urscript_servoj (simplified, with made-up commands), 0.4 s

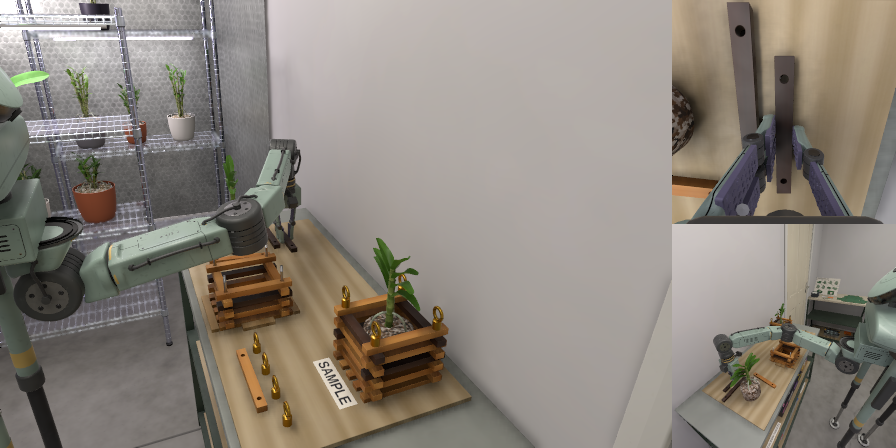R joints 8 99 -84 71 97 -99 -26, 768 291 853, 0 0 -100, 100 0 0, 17. Torso joints 556. Base. Camera 396 -921 1454, 37 84 -41, 92 -39 2
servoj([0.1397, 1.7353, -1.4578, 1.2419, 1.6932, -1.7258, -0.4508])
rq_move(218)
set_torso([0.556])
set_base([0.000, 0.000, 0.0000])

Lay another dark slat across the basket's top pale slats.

servoj([0.1415, 1.7580, -1.4414, 1.2344, 1.7087, -1.7490, -0.4542])
rq_move(235)
